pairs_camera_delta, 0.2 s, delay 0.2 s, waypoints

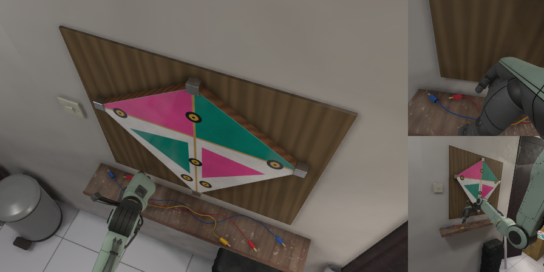R -245 176 1266, -37 22 90, 56 -72 41, 51, tips 19 5 149, 20 99 150, 8 52 90, -13 48 80. Camera 2106, 0 -52 -85

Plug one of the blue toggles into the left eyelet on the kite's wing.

position x=-40 y=-18 z=+35 rotation rx=+3.5 ry=-5.3 rz=+9.2 grip=-9 thumb thumb_x=+0 thumb_y=+6 thumb_z=+0 index index_x=+0 index_y=-8 index_z=+0 middle middle_x=+0 middle_y=+0 middle_z=+0 ring ring_x=+0 ring_y=+0 ring_z=+0
